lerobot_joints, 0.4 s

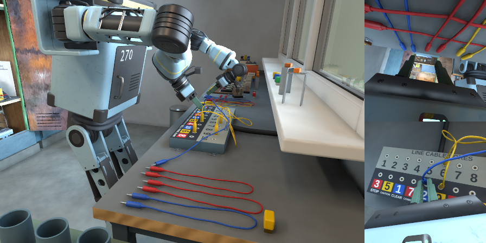R joints 103 12 -118 125 31 -75 108, 381 19 77, 60 24 -76, 38 -92 1, 11. L joints 95 56 -114 71 102 -109 6, 339 490 49, -75 10 -65, -13 -99 1, 52. Torso joints 495. Base. Camera 559 -946 347, -25 92 -32, 96 26 2
{"right_j1.pos": 103.1, "right_j2.pos": 11.8, "right_j3.pos": -118.2, "right_j4.pos": 124.7, "right_j5.pos": 31.4, "right_j6.pos": -75.4, "right_j7.pos": 107.6, "right_grip.pos": 10, "left_j1.pos": 95.0, "left_j2.pos": 55.6, "left_j3.pos": -113.7, "left_j4.pos": 71.3, "left_j5.pos": 102.1, "left_j6.pos": -108.9, "left_j7.pos": 6.5, "left_grip.pos": 47, "t1.pos": 495.2, "forward.pos": 0.0, "left.pos": 0.0, "turn_left.pos": 0.0}

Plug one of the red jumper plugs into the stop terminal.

{"right_j1.pos": 101.7, "right_j2.pos": 11.3, "right_j3.pos": -119.1, "right_j4.pos": 123.7, "right_j5.pos": 29.7, "right_j6.pos": -75.6, "right_j7.pos": 107.8, "right_grip.pos": 0, "left_j1.pos": 95.0, "left_j2.pos": 55.5, "left_j3.pos": -113.7, "left_j4.pos": 71.2, "left_j5.pos": 102.1, "left_j6.pos": -108.9, "left_j7.pos": 6.4, "left_grip.pos": 47, "t1.pos": 495.2, "forward.pos": 0.0, "left.pos": 0.0, "turn_left.pos": 0.0}
